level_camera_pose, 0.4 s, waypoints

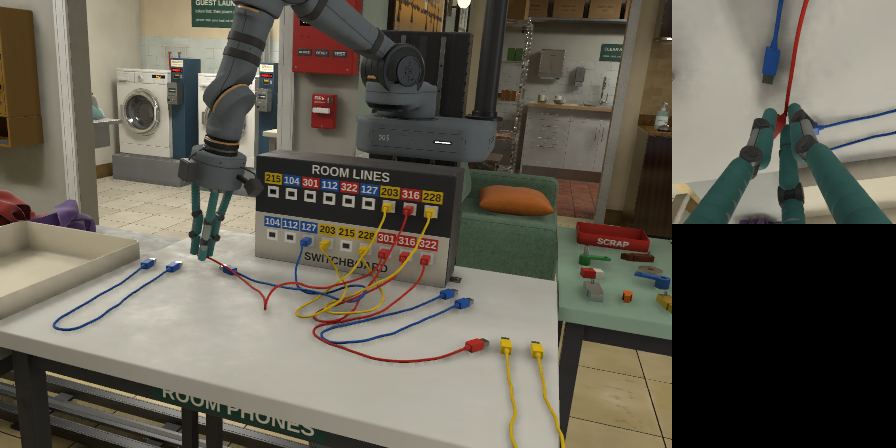R -241 357 1082, -18 98 4, 24 9 -97, 17. Base. Camera 396, 1 26 97, 100 -5 0
R440589521482598504524509403017 B500500500

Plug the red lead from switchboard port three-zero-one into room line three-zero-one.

R440588516459591505505508400009 B500499500
